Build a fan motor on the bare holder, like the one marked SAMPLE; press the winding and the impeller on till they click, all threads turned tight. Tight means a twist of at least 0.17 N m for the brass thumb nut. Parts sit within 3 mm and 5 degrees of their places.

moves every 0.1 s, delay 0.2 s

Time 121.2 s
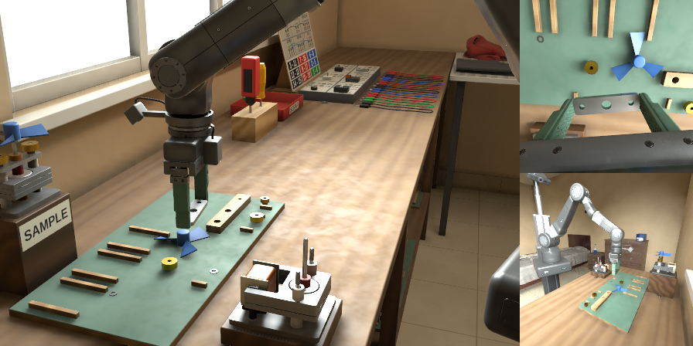C520 R475592452499600501520500598085e539473429

R538483462500504500500
R539483462500504500500
R539483462499504499500
R539484462499504499500
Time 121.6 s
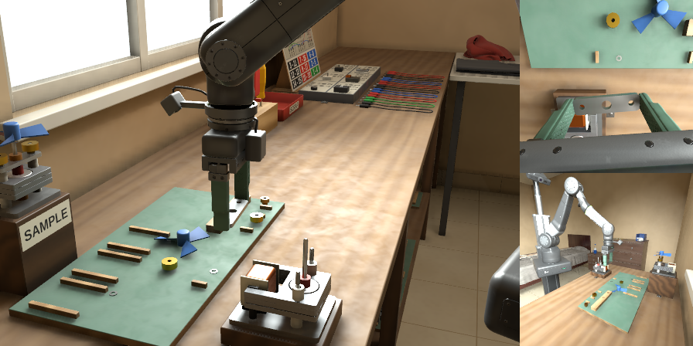C520 R491585435499600501527500596085e553461419

R539486462500505500500
R537489464500504500500
R527495474499503500500
R515502485
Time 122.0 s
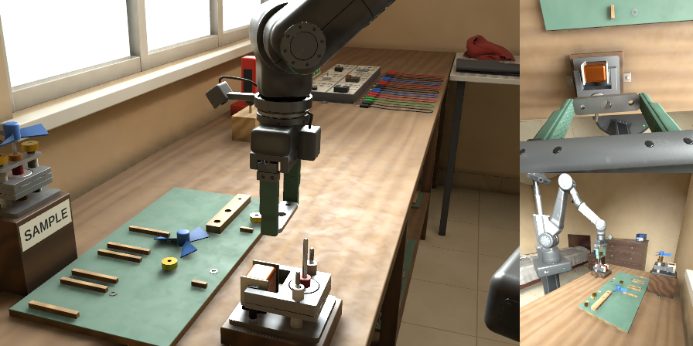C520 R508579418499600501533500594085e568452412

hold
R501501499
hold
hold
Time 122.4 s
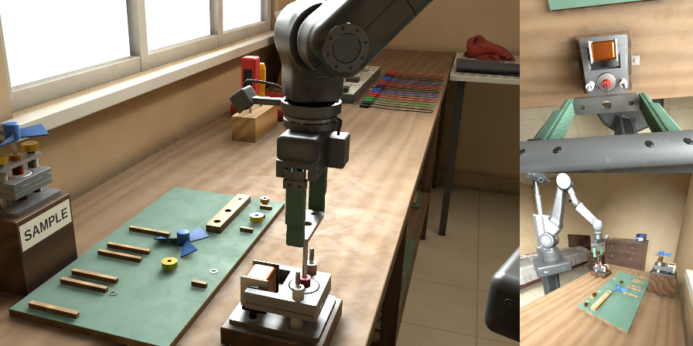C520 R513579412500600500535500594085e574450409

hold
hold
R501500501
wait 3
R501505501
R501510501
R501511501
R501510500500500500500
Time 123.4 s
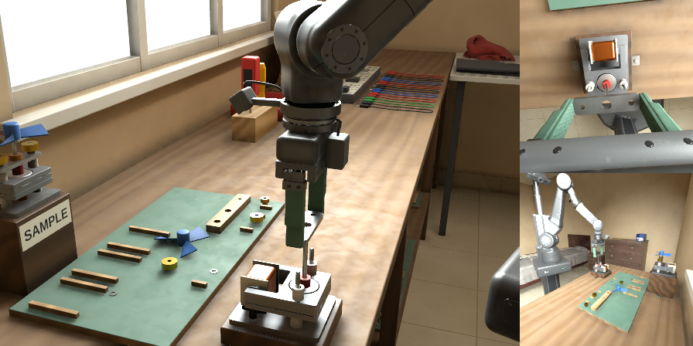C520 R513580412500600500535500594085e573450409

R501513500
R501517500
R500513500
R501506500
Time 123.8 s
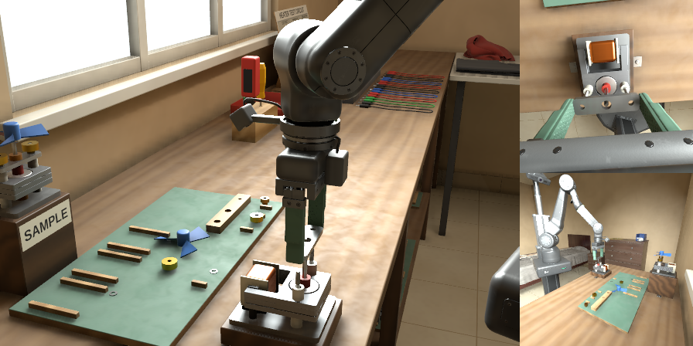C520 R513585412500600500535500594085e568453408

R501505501
R502507501
hold
hold
